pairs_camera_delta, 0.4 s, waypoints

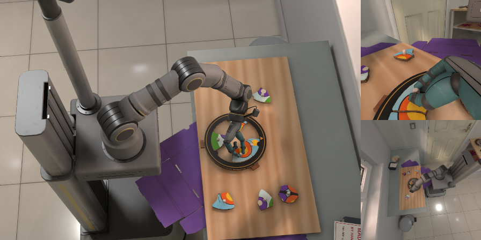R 213 119 1827, 44 85 29, -84 51 -20, 3, tips 12 28 104, 13 49 105, 5 37 59. Base. Camera 2503, -3 -44 -90

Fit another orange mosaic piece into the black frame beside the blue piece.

position x=+1 y=+1 z=+2 rotation rx=+0.0 ry=-0.3 rz=-0.6 grip=-2 thumb thumb_x=+0 thumb_y=+1 thumb_z=+0 index index_x=+0 index_y=-1 index_z=+0 middle middle_x=+0 middle_y=+0 middle_z=+0 | base forward=+0 left=+0 turn_left=+0.0
